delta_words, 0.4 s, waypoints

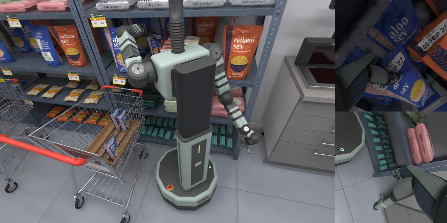R 455 1067 770, 20 97 -12, -15 15 98, 81, tips 13 -10 103, 18 89 104, 3 90 105, -11 90 102. L -145 525 1466, 21 91 36, -23 41 -88, 4, tips 13 -30 105, 18 -48 105, 3 -45 105, -10 -43 102. Base. Camera 1631, -5 67 74, 100 8 0

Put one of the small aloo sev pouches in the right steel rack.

R right 0 tipaway 0 L right 1 down 1 away 5 tipaway 0 close 4t499497499i500501500m500501500r499500499 B500500500
